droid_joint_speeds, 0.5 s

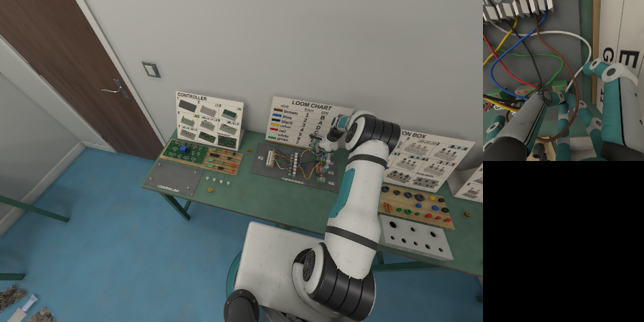R joints 9 65 66 0 48 53, 718 -103 911, 0 0 -100, 46 -89 0, 4, tips 0 -4 145, 59 -19 147, 7 10 148, -8 11 148, -110 -35 131. Torso joints 827. Base. Camera 14 204 1760, 53 14 -84, 25 -97 0

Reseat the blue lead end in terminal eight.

[0.00, 0.00, 0.00, 0.00, 0.00, 0.00, 1.00, 0.000, 0.000, 0.000, 0.000, 0.000, 0.000, 0.000, 0.000, 0.000, 0.000, 0.000, 0.000, 0.000, 0.000, 0.000, 0.000, 0.000, 0.000, 0.000]
